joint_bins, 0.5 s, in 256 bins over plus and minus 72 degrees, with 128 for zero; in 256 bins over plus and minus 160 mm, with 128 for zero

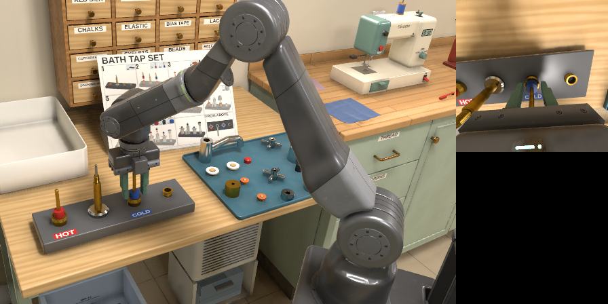R joints 2 46 79 0 55 40, 602 -80 71, 0 0 -100, -66 -75 0, 37. Torso joints 426. Camera 158 769 760, 22 -83 -51, -95 -30 9

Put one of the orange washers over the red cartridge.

129 115 125 128 144 127 85 128
